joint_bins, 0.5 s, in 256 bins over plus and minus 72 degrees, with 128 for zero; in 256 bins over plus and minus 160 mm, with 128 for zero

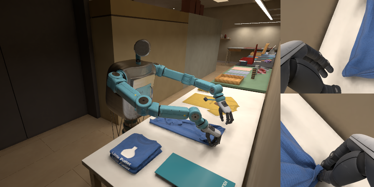R joints 81 13 -69 46 62 -48 17, 724 -98 823, 0 14 -99, 96 28 4, 0, tips 14 40 125, 22 51 126, 6 45 124. L joints 86 21 -73 53 67 -51 -6, 728 157 858, 11 10 -99, -82 57 -3, 28, tips 15 -25 125, 21 -68 126, 4 -69 125. Torso joints 229. Base. Camera 899 -950 1413, -60 73 -34, 77 63 -1

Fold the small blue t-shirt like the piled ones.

127 127 132 123 136 129 118 0 128 128 128 128 128 128 128 128 128 128 131 131 133 141 125 88 74 128 128 128 128 128 128 128 128 128 128 128 128 128
